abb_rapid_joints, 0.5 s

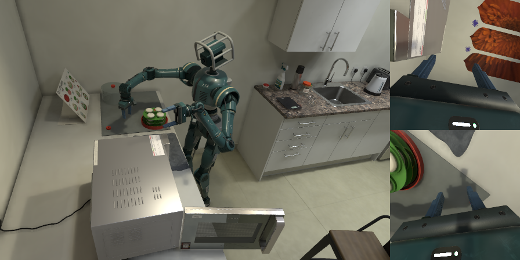R joints 87 28 -86 65 87 -92 -85, 582 -195 1048, -1 0 -100, 85 53 -1, 54. L joints 41 44 -12 125 22 -69 123, 560 291 1309, 100 -2 -9, 9 -2 100, 88. Torso joints 489. Base. Camera 1120 1242 2056, -51 -63 -59, -82 56 11
T_ROB_R: MoveAbsJ [86.9,28.2,-85.7,65.2,86.6,-92.0,-85.2], vmax, fine, tool0;
T_ROB_R: g_MoveTo 54.5;
T_ROB_L: MoveAbsJ [41.1,44.4,-12.2,125.2,22.4,-69.5,122.7], vmax, fine, tool0;
T_ROB_L: g_MoveTo 87.9;
Set_torso [488.7];
Set_base [0.0,0.0,0.0];

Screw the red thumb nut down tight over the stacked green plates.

T_ROB_R: MoveAbsJ [81.9,17.4,-88.0,43.7,84.7,-84.1,-110.2], vmax, fine, tool0;
T_ROB_L: MoveAbsJ [41.8,44.1,-12.1,125.1,22.9,-70.1,122.2], vmax, fine, tool0;
Set_torso [484.2];
Set_base [0.0,0.2,0.0];
